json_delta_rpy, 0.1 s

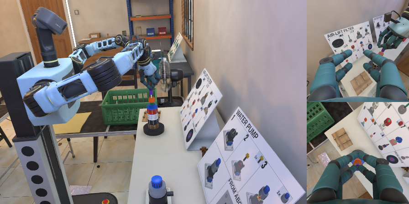R 497 52 1055, 23 28 -93, 77 -64 0, 0, tips 19 -6 130, 19 7 130, -19 7 131, -19 -9 131. L 489 250 1137, 64 -64 -41, -71 -71 0, 26, tips 18 21 131, 19 -21 131, -19 -21 131, -19 21 131. Base. Camera 450 -1060 1451, 4 91 -40, 100 -7 -7

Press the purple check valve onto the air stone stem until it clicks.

{"right": {"position": {"x": 0.4, "y": 0.0, "z": -1.2}}}
